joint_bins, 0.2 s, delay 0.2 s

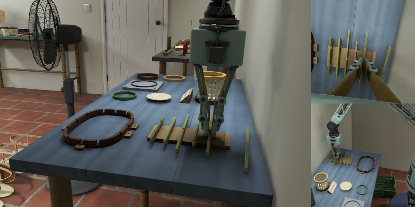R joints 0 50 96 0 34 -89, 856 1 39, 0 0 -100, 100 -1 0, 5. Torso joints 146. Camera 856 -691 310, -19 93 -30, 98 21 2

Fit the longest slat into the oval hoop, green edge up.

128 118 147 128 119 128 0 128
